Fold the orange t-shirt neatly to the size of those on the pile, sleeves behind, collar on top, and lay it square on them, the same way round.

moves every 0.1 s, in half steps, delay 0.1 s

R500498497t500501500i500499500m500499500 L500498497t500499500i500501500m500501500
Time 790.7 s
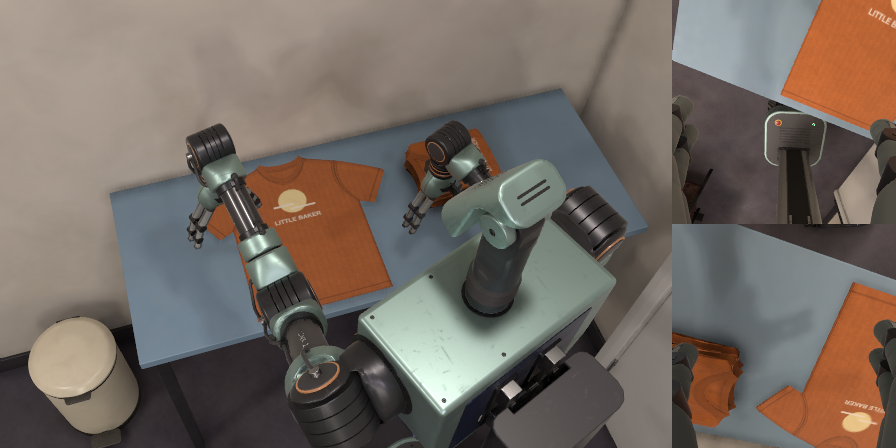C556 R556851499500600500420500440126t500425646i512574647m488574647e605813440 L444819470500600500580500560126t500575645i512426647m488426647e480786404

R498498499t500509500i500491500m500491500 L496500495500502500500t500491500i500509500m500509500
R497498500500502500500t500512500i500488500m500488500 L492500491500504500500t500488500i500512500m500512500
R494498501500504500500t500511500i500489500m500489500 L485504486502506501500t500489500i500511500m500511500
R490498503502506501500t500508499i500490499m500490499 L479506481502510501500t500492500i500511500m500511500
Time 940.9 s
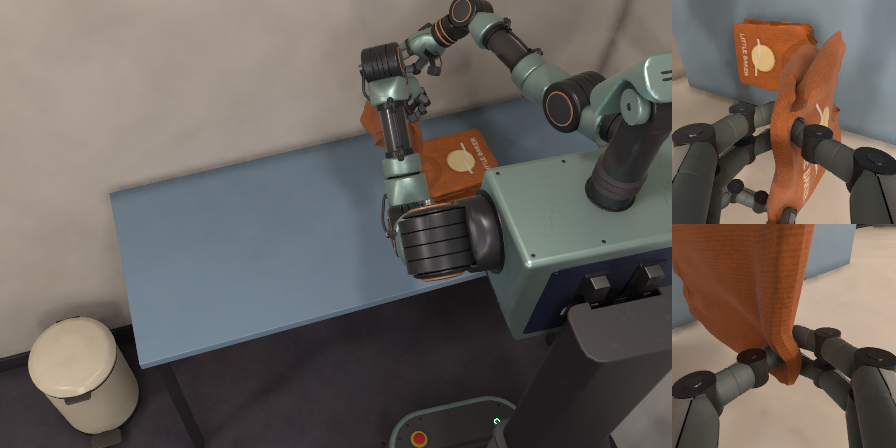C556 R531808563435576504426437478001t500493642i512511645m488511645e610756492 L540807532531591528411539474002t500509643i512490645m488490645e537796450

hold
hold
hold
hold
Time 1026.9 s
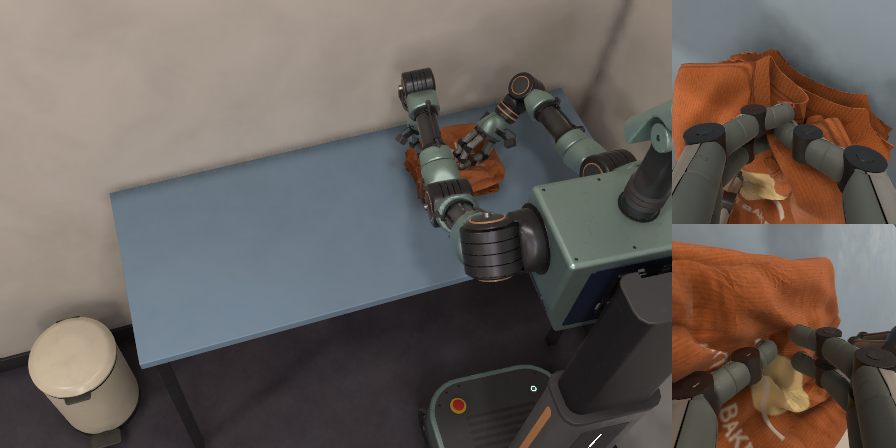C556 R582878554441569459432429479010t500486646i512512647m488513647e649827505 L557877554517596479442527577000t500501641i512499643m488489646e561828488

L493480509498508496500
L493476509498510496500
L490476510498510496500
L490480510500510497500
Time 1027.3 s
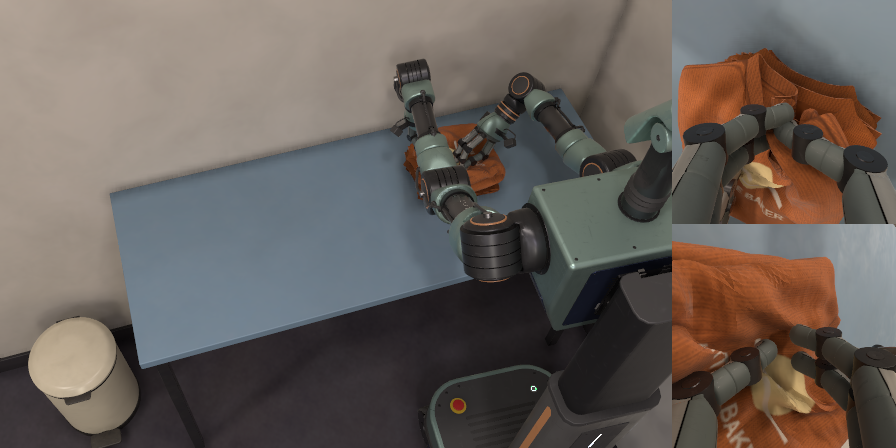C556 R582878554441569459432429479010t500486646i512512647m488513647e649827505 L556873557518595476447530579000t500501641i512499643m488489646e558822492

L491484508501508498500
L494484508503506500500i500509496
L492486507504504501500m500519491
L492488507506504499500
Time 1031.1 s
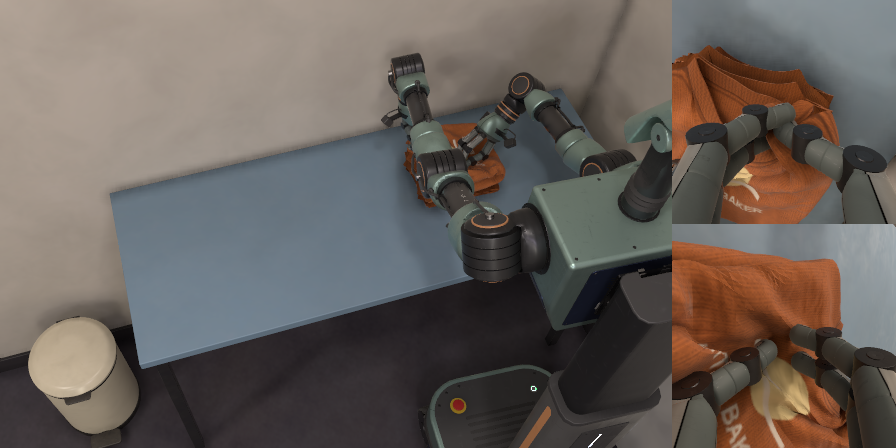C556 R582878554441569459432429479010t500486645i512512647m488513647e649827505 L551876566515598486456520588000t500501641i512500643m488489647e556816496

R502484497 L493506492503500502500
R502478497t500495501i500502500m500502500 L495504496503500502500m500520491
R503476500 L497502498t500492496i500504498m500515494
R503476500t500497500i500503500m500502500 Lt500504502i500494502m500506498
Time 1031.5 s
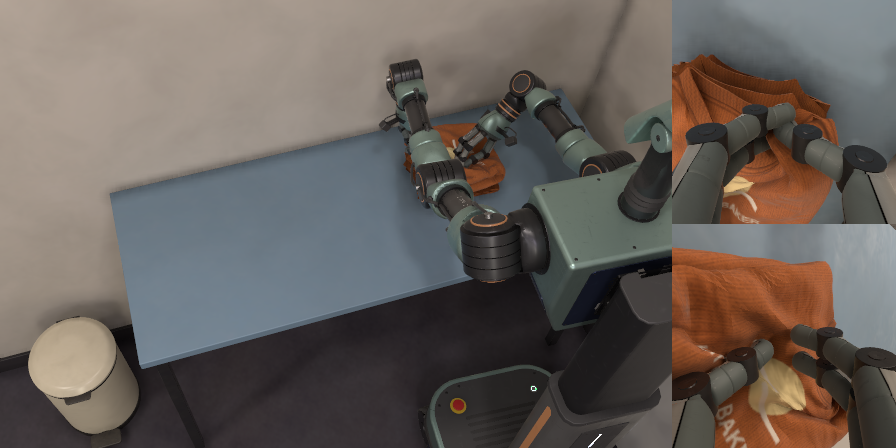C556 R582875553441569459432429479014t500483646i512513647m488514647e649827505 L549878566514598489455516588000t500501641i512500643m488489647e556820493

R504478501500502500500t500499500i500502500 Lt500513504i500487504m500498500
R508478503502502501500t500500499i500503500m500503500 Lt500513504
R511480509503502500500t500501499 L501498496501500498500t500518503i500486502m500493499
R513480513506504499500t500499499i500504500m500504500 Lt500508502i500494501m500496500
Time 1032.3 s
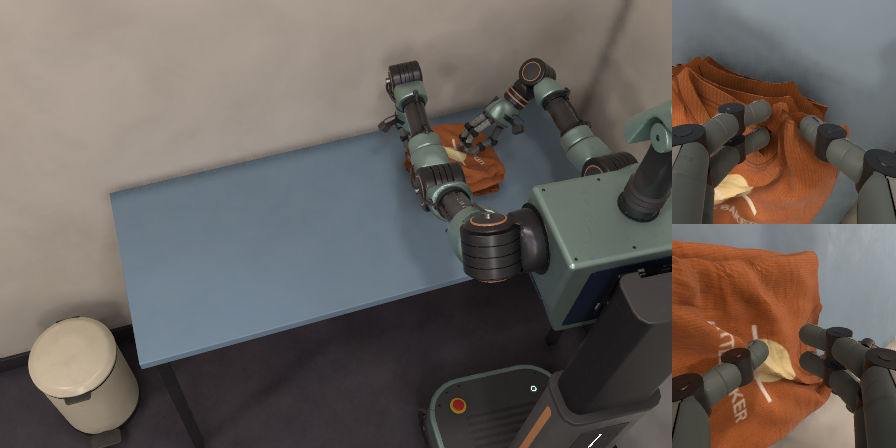C556 R586867558439571464431430479023t500479645i512520647m488520647e651828505 L549878565514599491455515588023t500521646i512481647m488481646e556821492

R521484522508508499500t500496500m500504500 L501496496502500501500t500505500i500494500m500494500
R520486523508508499500t500496500i500504500m500504500
R518488522508506499500t500497500i500504500m500504500 L502492497500498500500t500505500i500494500m500495500
R518488522510506500500t500497500i500504500m500504500 L502484497i500496500
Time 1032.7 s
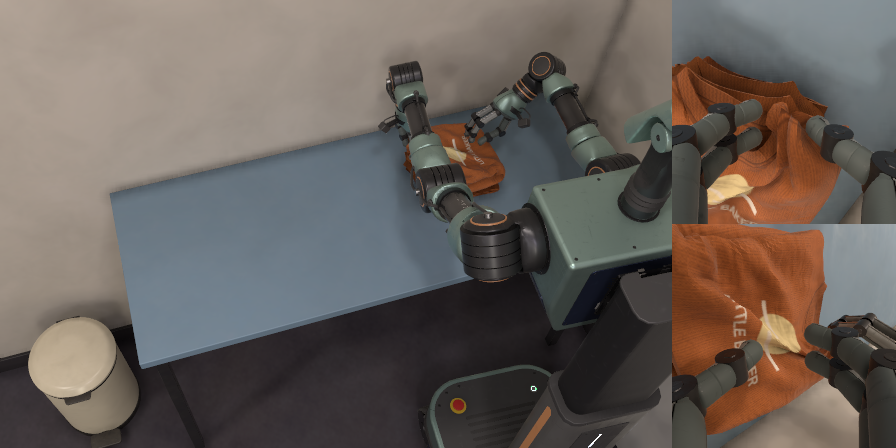C556 R590864564438573473429432479032t500475645i512524647m488524647e653830505 L549878565513599491455514588034t500526646i512475647m488475646e556822492

R520490520510508500500t500497500i500504500 L505478496500496500500t500504500i500496500m500496500
R518494519507508501500t500496500i500504500m500503500 L508478493500494500500t500504500i500497500m500496500
R518492519507506501500t500496500i500504500m500504500 L508478493500492500500i500497500
R515492519508506499500t500496500i500503500 L508478493499492502500t500503500i500497500m500496500
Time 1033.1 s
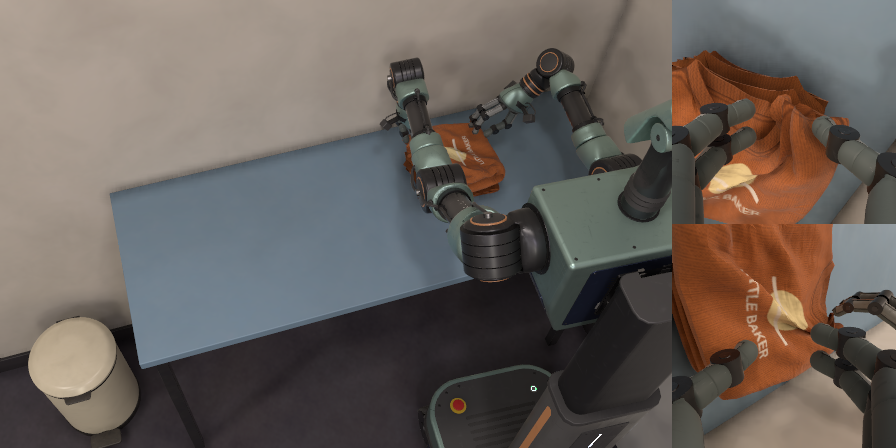C556 R593863569437575480428434479040t500471645i512528647m488528647e655830505 L550874565514599491452514587043t500531646i512470647m488471647e556822491

R515494519508506499500t500496500i500504500m500504500 L506478495497492500500
R517494521508506499500m500504500 L508478496497492498500t500503500i500497500
R517494521508508499500t500496500i500504500m500504500 L508478496497490498500t500502500
R515494519508508499500i500504500m500504500 L509478495497490498500t500502500m500498500
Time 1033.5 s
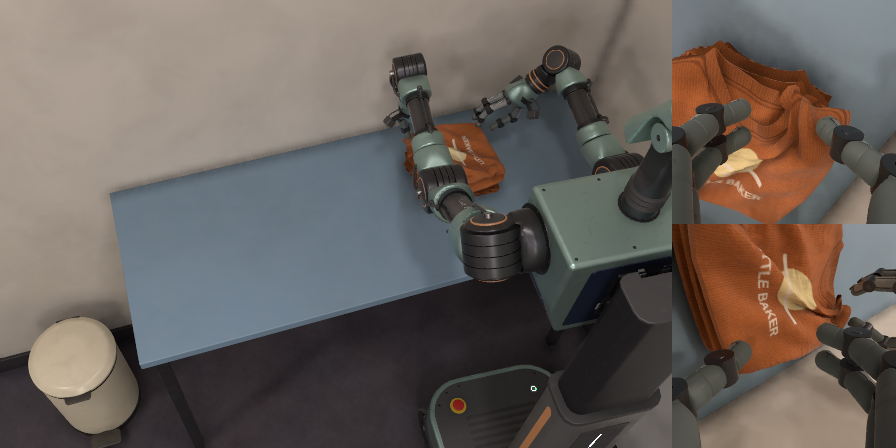C556 R596862574436576488427435478049t500467645i512532647m488532647e657831506 L551870565515599491447516583049t500533646i512468647m488467647e557822492

R517498521510508500500t500495500i500505500m500504500 L511476496497488498500
R515496519510506500500 L509476495495488496500m500499500
R510498510506504499500i500502500 L505484496
Rt500499500
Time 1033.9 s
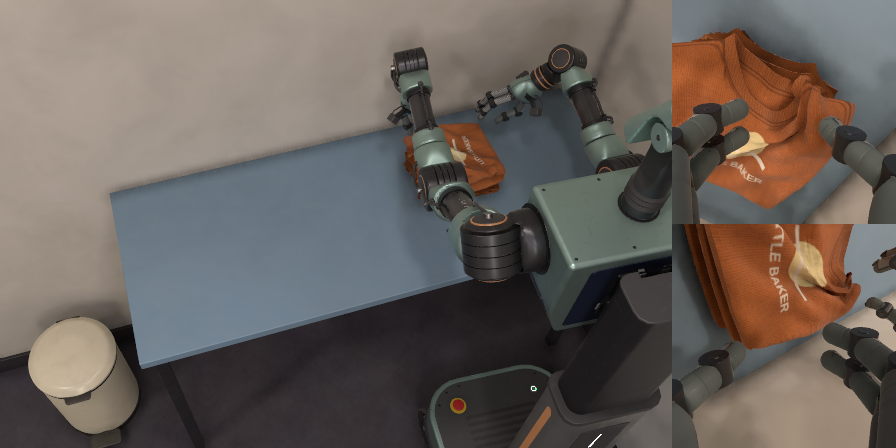C556 R599862579436576496426437478058t500462645i512537647m488536647e659831506 L553866564517598489441519578052t500535646i512466647m488466646e557821492

R501498498
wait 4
R500498497 L501498498
hold
hold
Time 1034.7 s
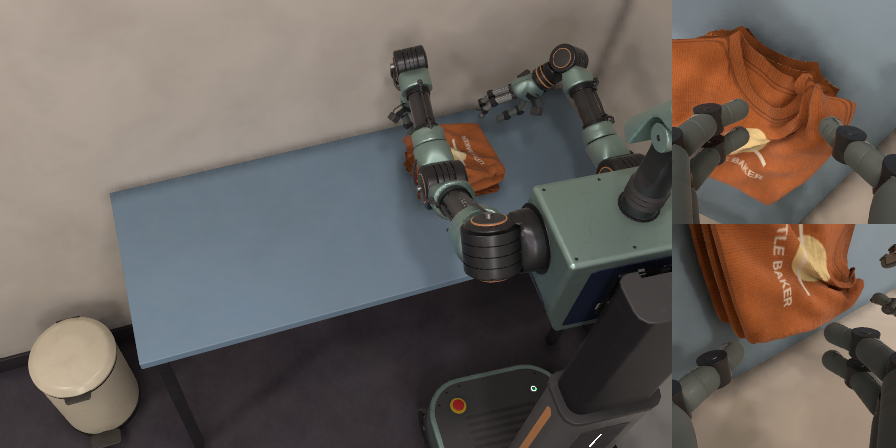C556 R600862580436577497426437478059t500461645i512537647m488537647e660831506 L553865564518598489440520578052t500535646i512466647m488466646e557820493

hold
L501504496503504502500t500503500i500497500m500497500
L503508492505508504500t500504500i500496500m500496500
L505514491509514505500t500506500i500493500m500494500
L505516491511516506500t500503500i500496500m500496500
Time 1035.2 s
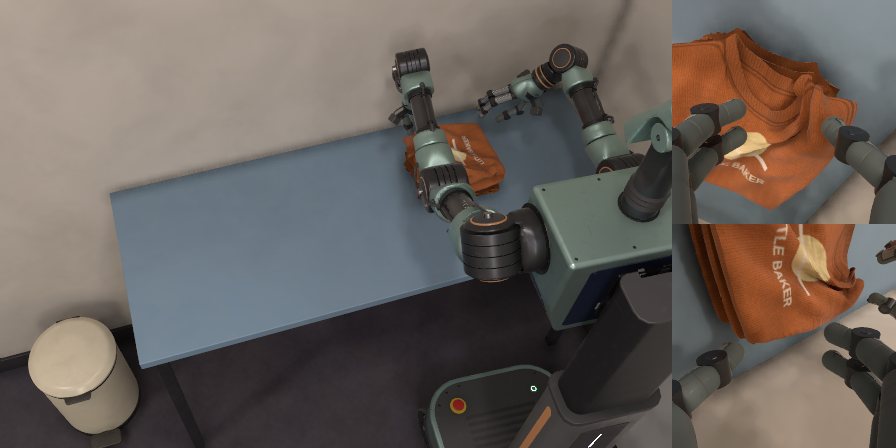C556 R600862580436577497426437478059t500461645i512537647m488537647e660831506 L553867564516598491443517581057t500538646i512464647m488463646e558822492

L503520490511518506500t500507500i500493500m500493500
L503518490511518506500t500504500i500496500m500496500
L505516491511516506500t500508500i500492500m500492500
L505516491511514506500t500503500i500496500m500496500
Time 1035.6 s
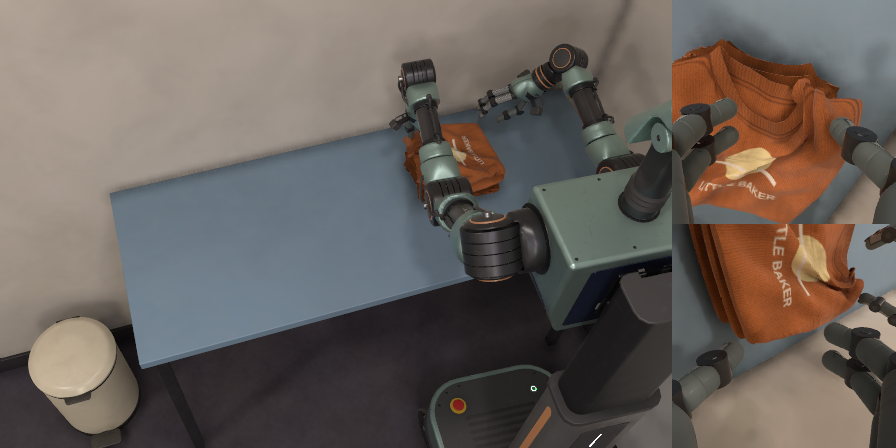C556 R600862580436577497426437478059t500461645i512537647m488537647e660831506 L554871562511599497454508588070t500544646i512457647m488457647e560828487

L505514491508512506500t500507500i500493500m500493500
L503512492505510504500t500504500i500496500m500496500
L501514496t500504500i500496500m500496500
L500520497t500502500
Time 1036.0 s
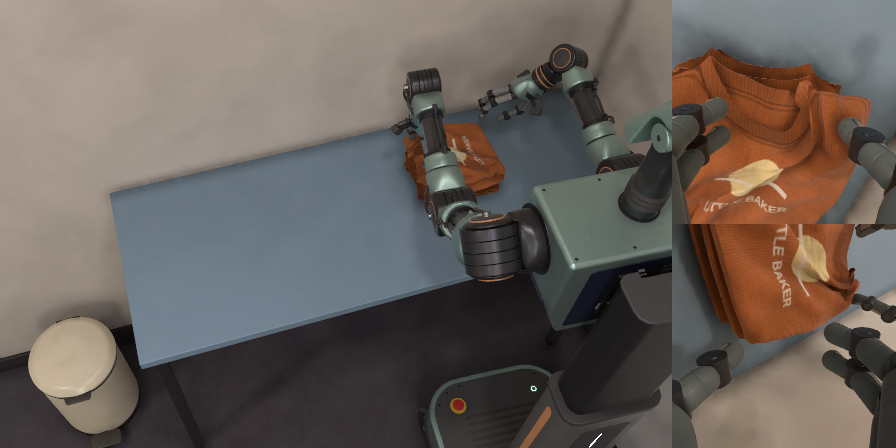C556 R600861580436577497426437478059t500461645i512537647m488537647e660831506 L555874561507600501461502592082t500550646i512451647m488451647e563832484

L500520497t500502500i500498500
L501518498m500499500
L501514498
L501510498m500499500
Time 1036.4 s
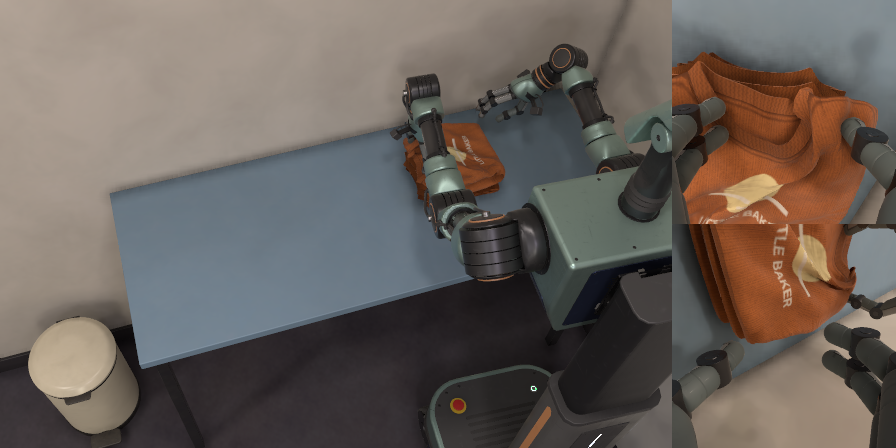C556 R600862580436577497426437478059t500461645i512537647m488537647e660831506 L555879561507600501461502592086t500552646i512449647m488449647e563833483

L500506497
Lt500502500i500498500m500497500
L501502496t500503500
L502500494t500505500i500496500m500495500
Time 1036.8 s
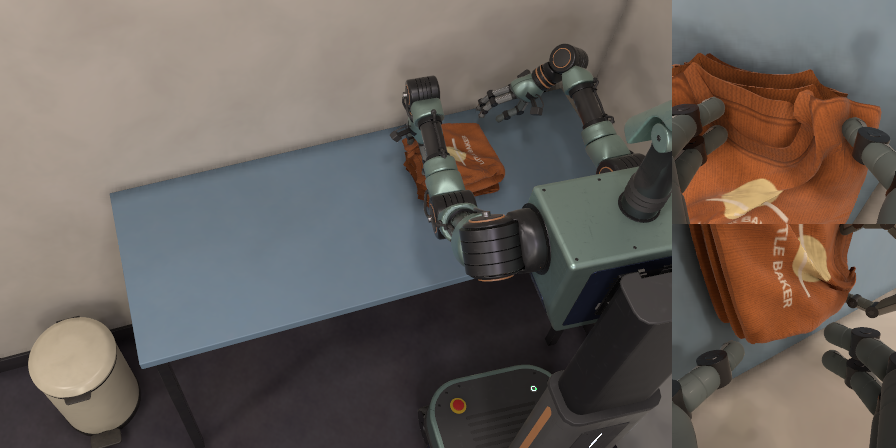C556 R600861580436577497426437478059t500461645i512537647m488537647e660831506 L554880561507600501461502592088t500553646i512448647m488448647e563833483

L503500492t500505500i500496500m500495500
L505500491t500505500i500496500m500495500
L505500491t500506499i500495499m500493499
L503498492t500505499
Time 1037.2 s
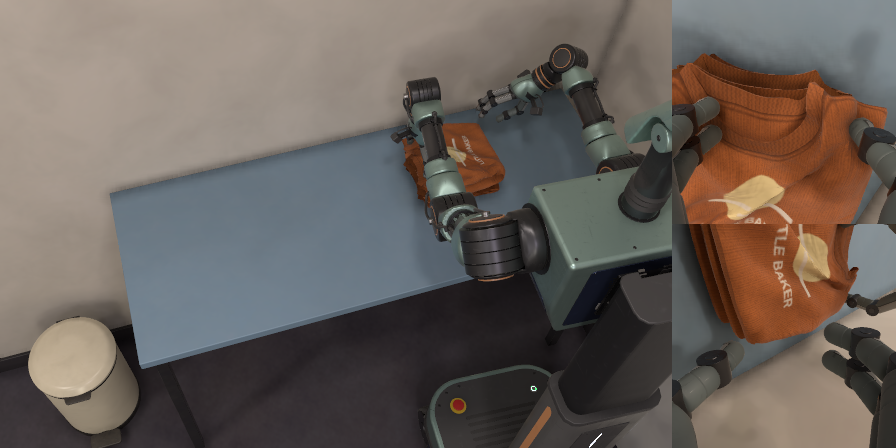C556 R600862580436577497426437478059t500461645i512537647m488537647e660831506 L555880560507600501461502592098t500559646i512444647m488444647e564834482

L503498492t500507499i500493500m500491499
L503498492t500504499i500496500m500494499
L503498492t500507499i500495500m500492499
L502498491i500498500m500494500
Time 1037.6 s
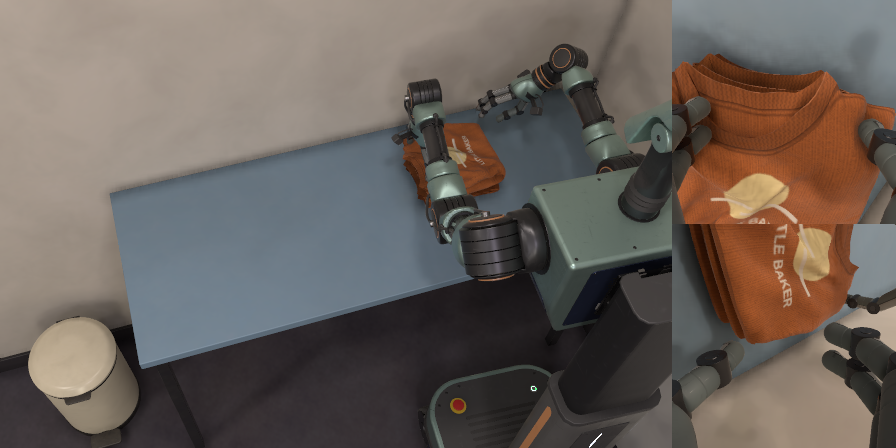C556 R600862580436577497426437478059t500461645i512537647m488537647e660831506 L556880559507600501461502592111t500565644i512438646m488436646e564835481

L502498491502500501500t500508499i500495500m500494500
L503498492t500501501i500497500m500499501
L503498492t500500501i500496500m500498500
L502498494t500498502m500498500
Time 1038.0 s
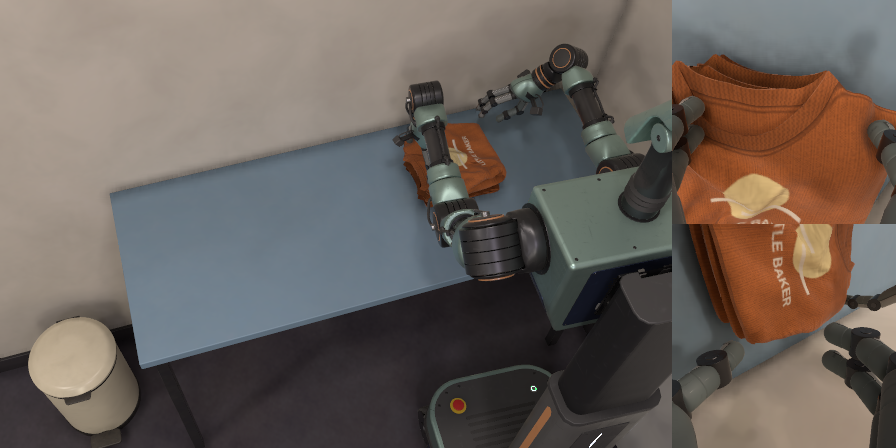C556 R600861580436577497426437478059t500461645i512537647m488537647e660831506 L556880558507600502461501592122t500572644i512434646m488431646e565836479

Li500498500
Lt500499501
hold
Lt500499500m500500501
hold
Lt500499500m500501500
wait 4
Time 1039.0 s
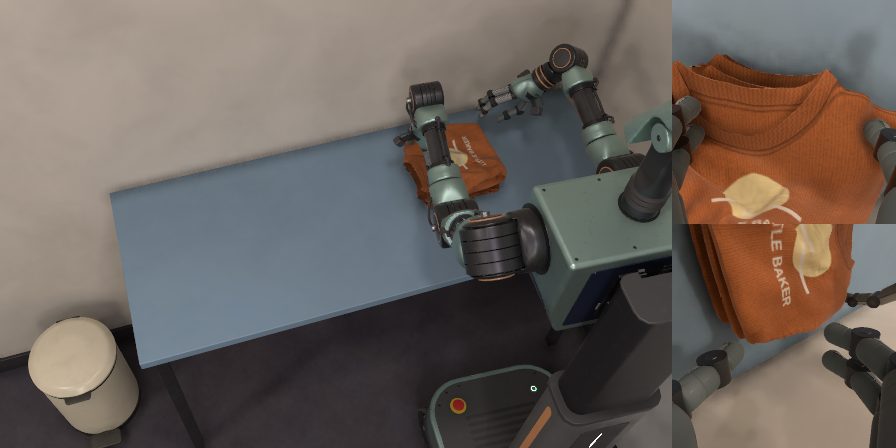C556 R600862580436577497426437478059t500461645i512537647m488537647e660831506 L556880558507600502461501592122t500570645i512431646m488431646e565837479

Lm500501500
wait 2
R501498496501498498500 L501492498t500499500m500501500
R501500496t500501500 L502486501t500498501i500501501
R502502494502494497500 L501474508t500499500i500501500m500501500
R503502492504492495500i500499500m500499500 L501466511
R503502492503490492500 L503460512t500495501i500505501m500504501
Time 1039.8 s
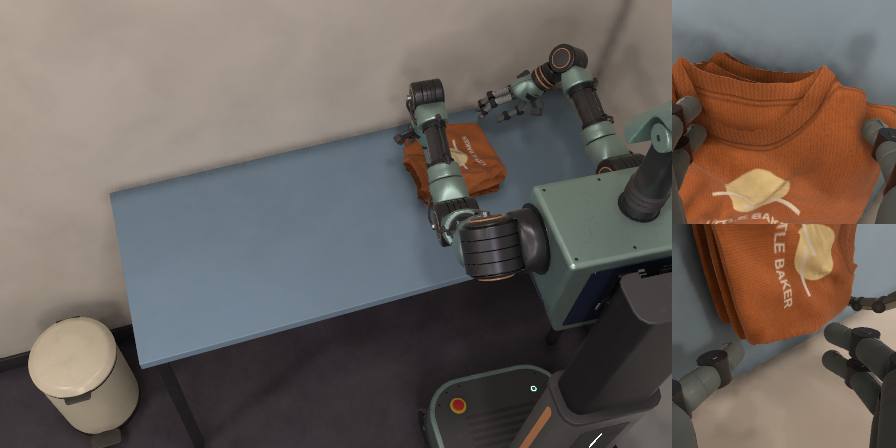C556 R600862579437578496425438476059t500462645i512537647m488537647e659831506 L556878559507600502461501592119t500569646i512432647m488432647e565836480

R505504491505490491500 L503458512t500490502i500508502m500508502
R505504491505488491500t500501500 L502458514t500501500i500501500m500501500
R506504489505488491500 L503466512t500499500i500502500m500502500
R506502489505488491500t500504499i500497499m500496499 L504480508500494500500t500504499i500497499m500497499
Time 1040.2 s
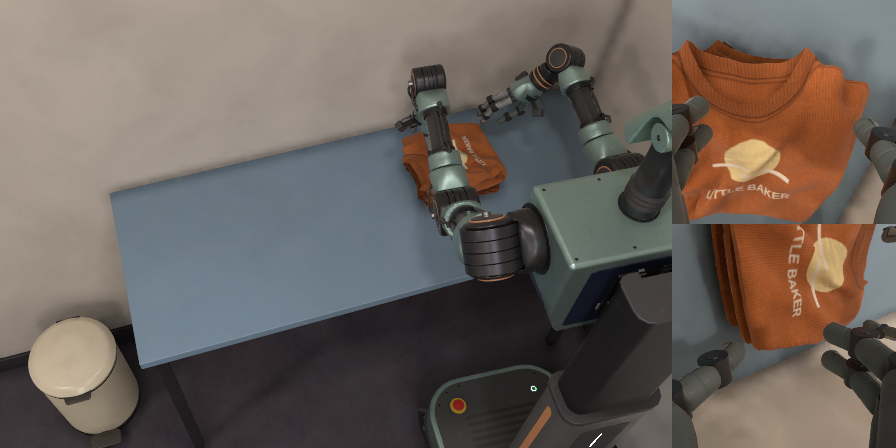C556 R601863578442581494424444468058t500462645i512537647m488536647e658831506 L556870562507600502461501592108t500563647i512437648m488437648e565832484

R506502489505488491500t500501500i500499500m500499500 L505492506500486500500t500496500i500502500m500502500
R505502491505488491500t500504500i500497500m500496500 L509498507498478499500t500499499i500500499m500501499
R505502491505488491500t500500501i500500501m500499500 L513498510500470497500t500494501i500504501m500504501
R506502489505488491500i500499500m500501500 L515498514500466497500t500499499i500501499m500501499
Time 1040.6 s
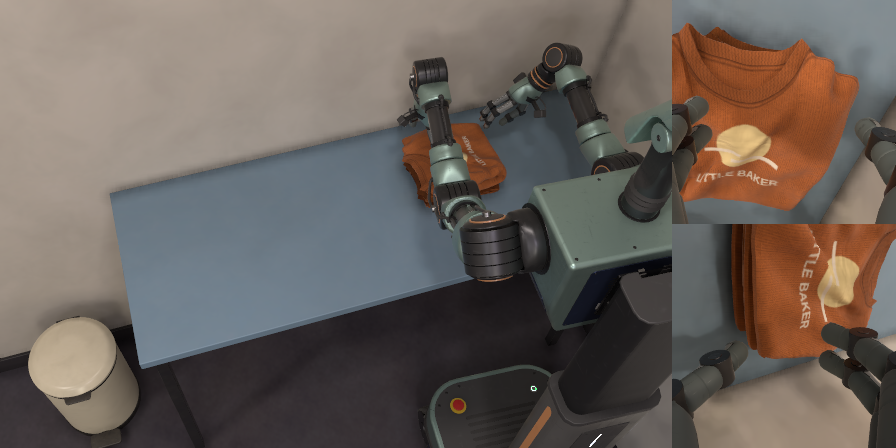C556 R602864576448585492424450459053t500464645i512535646m488534647e656830506 L558867564507600502453502588108t500563646i512437647m488437647e565829487

R506502489503488492500m500501500 L515498514500466500500t500496501i500503501m500503501
R506502489502488491500 L516496512500466500500t500488501i500509501m500510501
R507500491502488491500t500501500m500499500 L515498509500466497500t500498499i500503499m500504499
R507500491505488491500i500499500 L514498511500464497500t500500499i500502499m500502499
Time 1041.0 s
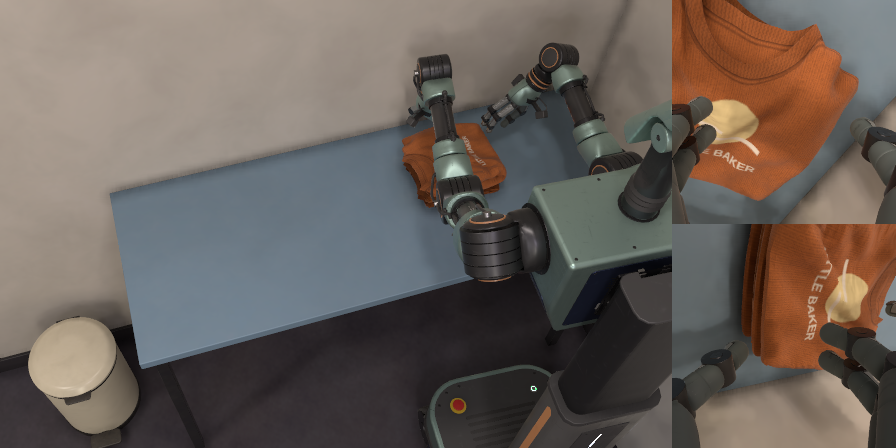C556 R603865575454588490425456451053t500464646i512534647m488534647e655829506 L561867567507600503432503574099t500558647i512441648m488441648e567827488

R506500489505488491500 L514498511498466499500t500502499i500499499m500499499
R506500489502488491500t500501500 L516496512498466499500t500490501i500508501m500508501
R507500491502488491500 L517496511500466497500t500497500i500504500m500504500
R507500491502488491500t500501500i500499500m500499500 L515496509501466498500i500501500m500501500
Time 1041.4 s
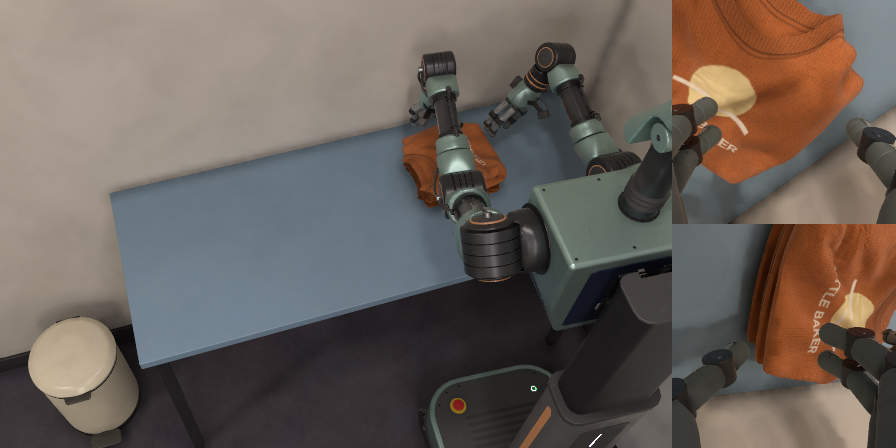C556 R605866573461591489427462444052t500465646i512534647m488533647e653829506 L564867570508600504416504554093t500555646i512445647m488445647e568825490

R507498491502486491500 L514496511500466500500t500495500i500504500m500504500
R507496491501488493500t500505499i500497500m500497500 L514496511498466499500t500501499i500502499m500502499
R507498491501488493500t500502500i500498500m500498500 L515498509500466497500t500498499i500504499m500504499
R507498491502488491500t500504499i500497499m500497499 L517498508500468497500i500501500m500501500
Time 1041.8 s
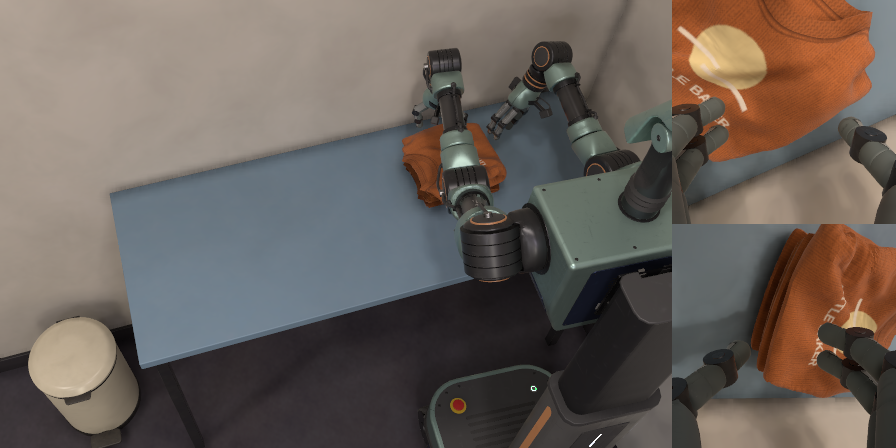C556 R607866572468594486430467437049t500467646i512533647m488532647e652828506 L567867573508600505405506531083t500550646i512450647m488450647e569823492

R506496489502488491500t500501500i500499500m500499500 L518496509500468497500t500491500i500506500m500506500
R509496489501488493500t500499500 L515494509500466497500t500499500i500504500m500503500
R509498489501488493500t500499500 L515496509500464497500t500499500i500502500
R507498491501488493500 L515496509500466497500t500491500i500508500m500508500
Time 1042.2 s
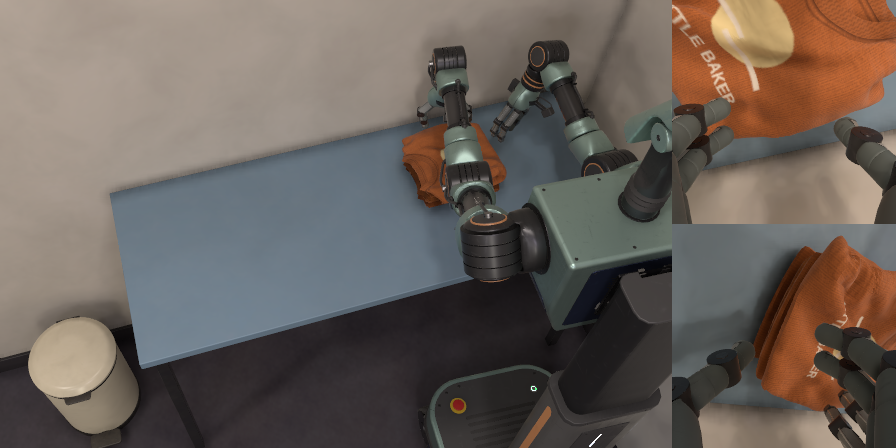C556 R608866570474595485434471430045t500469645i512531646m488531647e650827505 L570867576508599507401508507075t500546646i512454647m488454646e571821493

R507496491501488493500t500501500 L517496508500466497500t500497500i500505500m500504500
R507494491501488493500t500504499i500497499m500497499 L515496507498466499500t500498500
R507494491499488492500t500500501i500499500m500499500 L518496506498466496500t500497500i500503500m500504500
R507496491499490492500t500503500i500497500m500497500 L518496506498468496500t500488498i500508499m500509499
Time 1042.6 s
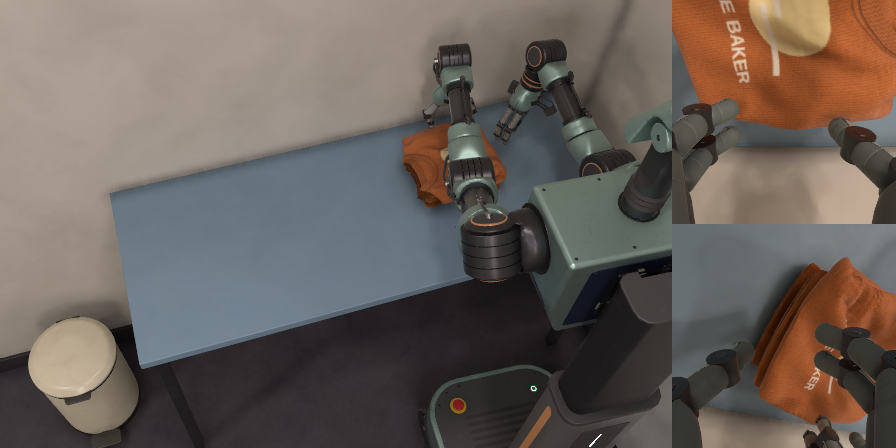C556 R610866568481597483439475425044t500470645i512530646m488530647e649827505 L573866579508599508402509481067t500543646i512459647m488459646e572818494

R506496492499492494500t500499500i500500501m500500501 L517496508500468497500t500495500i500504500m500504500
R503496492501494496500 L517496508500466497500t500495500i500505500m500505500
Rt500499500m500501500 L516496505500466497500t500501501i500500501m500500501
R501498496500498500500 L516496505500466497500t500496500i500502500m500502500
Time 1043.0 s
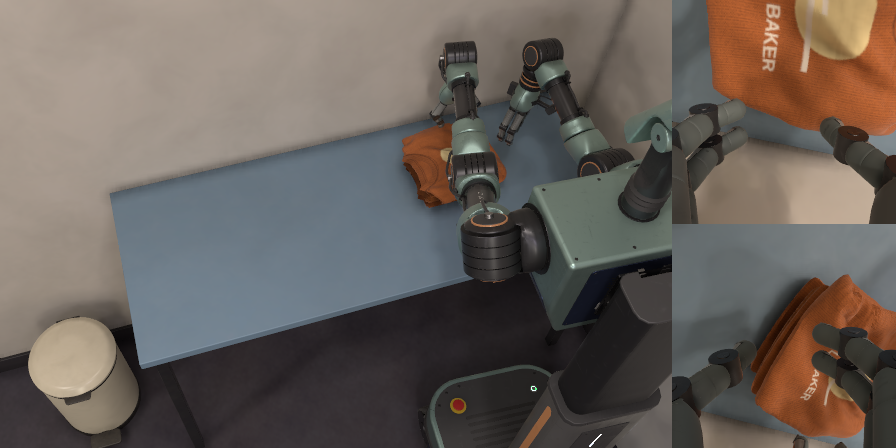C556 R611865567486597482443477421042t500470645i512529647m488529647e648826505 L577866581508599509410511458054t500536645i512464646m488465646e573816496

L518496506500466497500t500498500i500503500m500502500
L518496506498468496500t500495499i500504499m500504499
L516494505498468496500t500497500i500503500m500503500
L516494505500466497500t500495500i500503500m500503500
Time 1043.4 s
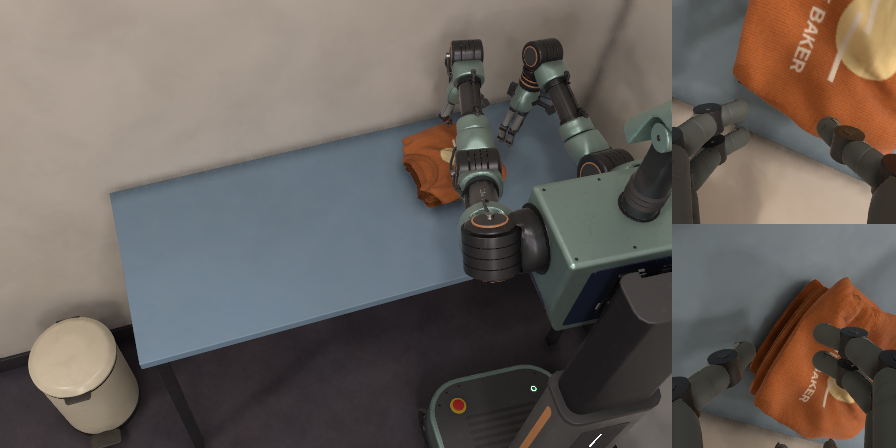C556 R611865567487597481444477420043t500470645i512530647m488529647e648826505 L580866583508599510423513437049t500533645i512467646m488467646e575813497

L516496502500468497500t500489498i500508499m500508499
L514496501500474497500t500498500i500502500m500502500
L508496499500482497500t500503501
L504498498m500498501
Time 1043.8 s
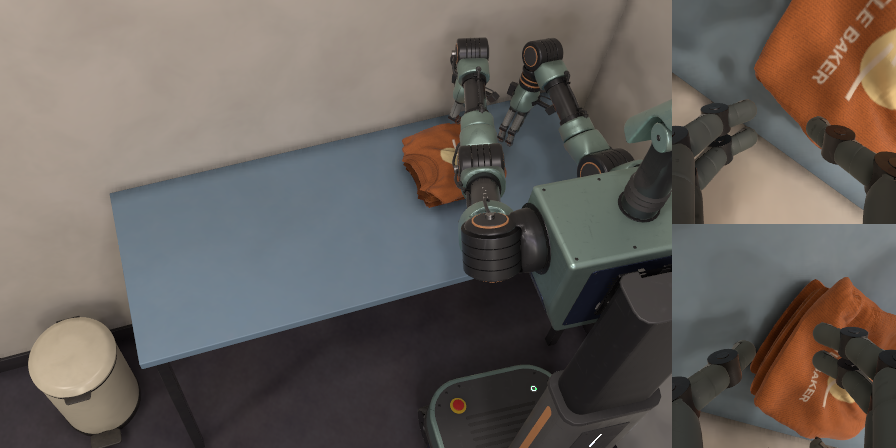C556 R611865567487597481444477420043t500470645i512530647m488529647e648826505 L583865584508599511440514421035t500525644i512473646m488473646e576811498

hold
Lt500501500
L500496497
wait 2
B500505496
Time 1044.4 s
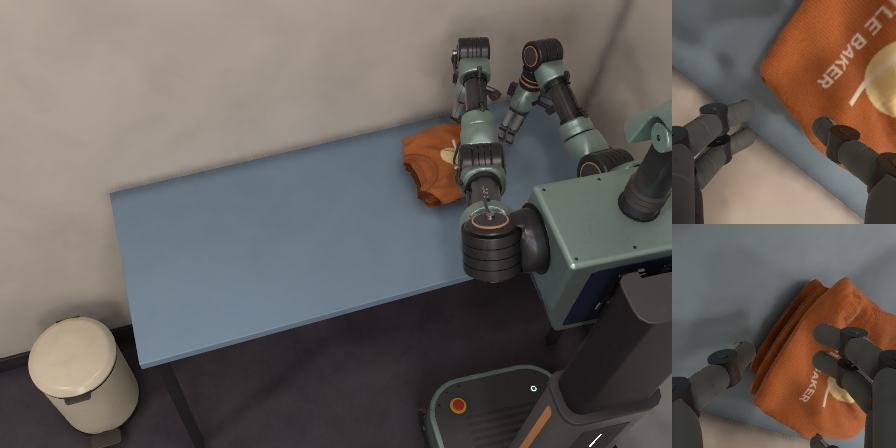C556 R611865567487597481444477420043t500470645i512530647m488529647e648826505 L584865585508599511443514419042t500530646i512471646m488471647e576811498

B499513488
B498524479
B498533472
B498541465
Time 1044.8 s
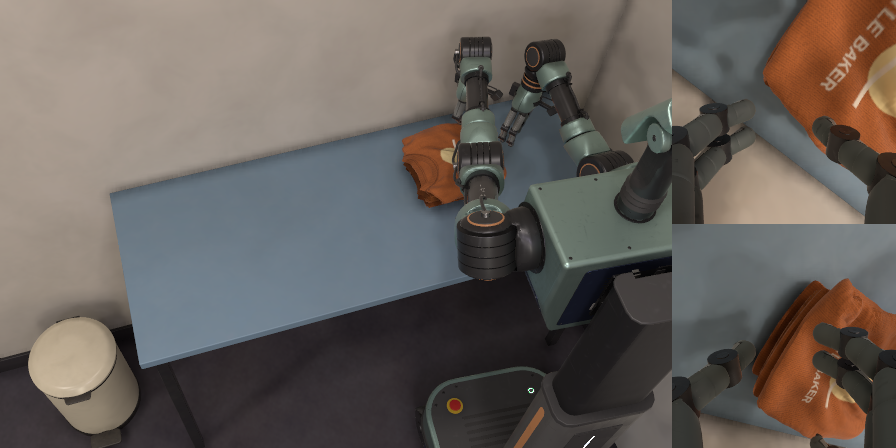C556 R612865566486597482441477422043t500470645i512529647m488529647e645826503 L585865585508599511440514421042t500530646i512471646m488471647e574811498

B498548457
R498498499 B498555451
B498560447
B498565443
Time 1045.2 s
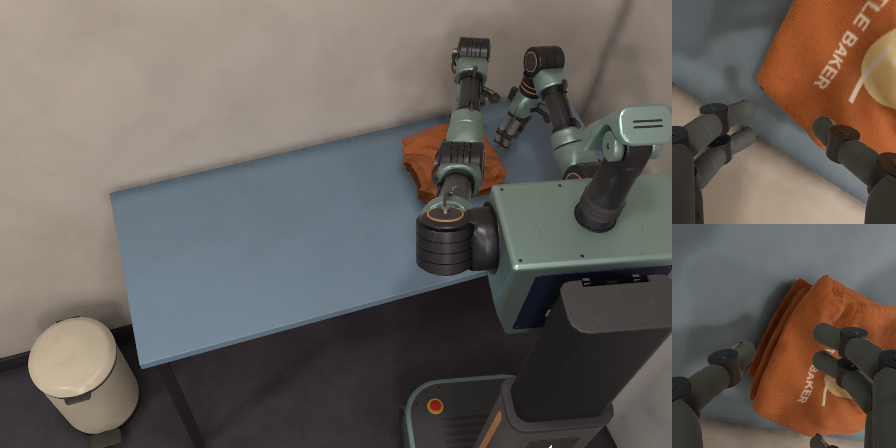C556 R610865562484597484432477430043t500470645i512529647m488529647e636826495 L585865584510599510431514429042t500530646i512471646m488471647e564811500

B497568440
B498571437
B498571437
B498570438
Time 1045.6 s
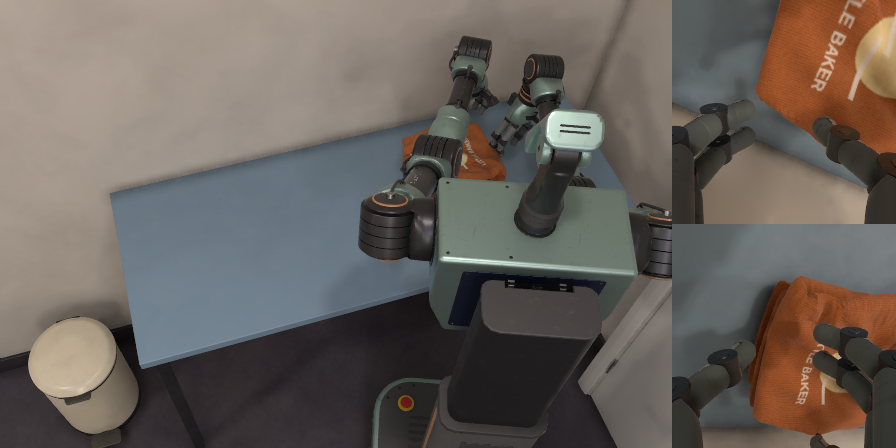C556 R607865557481597487421477443043t500470645i512529647m488529647e621826487 L586865583511599508420514442042t500530646i512471646m488471647e551811503

B498566442
B498562445
B498559448
B498553453
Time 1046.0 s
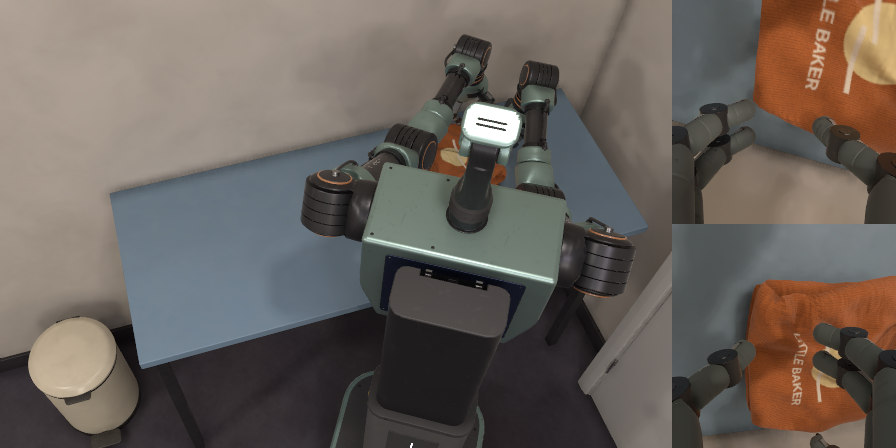C556 R602865553479597490412477458043t500470645i512529647m488529647e604826481 L586865582513599506411514457042t500530646i512471646m488471647e538811510

B498545460
B498538466
B498527476
R504498495500500500500 B498519483
